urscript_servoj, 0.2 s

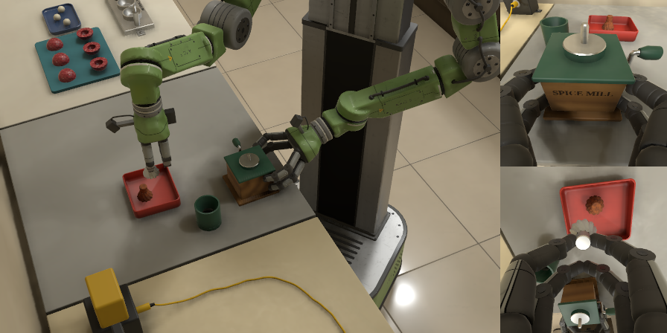R joints 1 -11 62 60 124 142 -102, 503 -208 951, 1 0 -100, -70 -71 -1, 11, tips 18 -14 146, 18 14 146, -18 4 145, -18 -6 145. L joints -54 -39 8 103 95 19 -9, 342 -35 863, 76 -55 -34, -59 -81 0, 77, tips 18 46 146, 18 -47 146, -18 -47 146, -18 46 146. Torso joints 784. Base. Camera 1300 529 2002, -60 -37 -71, -50 87 -4
servoj([0.0231, -0.1944, 1.0820, 1.0503, 2.1645, 2.4869, -1.7887]) # right
rq_move(232) # right
set_thumb([0.018, -0.014, 0.146]) # right
set_index([0.018, 0.014, 0.146]) # right
set_middle([-0.018, 0.004, 0.145]) # right
set_ring([-0.018, -0.006, 0.145]) # right
servoj([-0.9355, -0.6869, 0.1473, 1.7970, 1.6578, 0.3392, -0.1629]) # left
rq_move(99) # left
set_thumb([0.018, 0.046, 0.146]) # left
set_index([0.018, -0.047, 0.146]) # left
set_middle([-0.018, -0.047, 0.146]) # left
set_ring([-0.018, 0.046, 0.146]) # left
set_torso([0.784])
set_base([0.000, 0.000, 0.0000])

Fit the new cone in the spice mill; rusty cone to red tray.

servoj([-0.0630, -0.3335, 1.2058, 1.1090, 2.0750, 2.6050, -1.7642]) # right
rq_move(255) # right
set_thumb([0.018, 0.005, 0.136]) # right
set_index([0.018, -0.015, 0.131]) # right
set_middle([-0.018, -0.021, 0.129]) # right
set_ring([-0.018, 0.020, 0.130]) # right
servoj([-0.9343, -0.6888, 0.1498, 1.7972, 1.6654, 0.3376, -0.1658]) # left
rq_move(129) # left
set_thumb([0.018, 0.008, 0.138]) # left
set_index([0.019, 0.010, 0.126]) # left
set_middle([-0.017, 0.009, 0.125]) # left
set_ring([-0.017, -0.010, 0.127]) # left
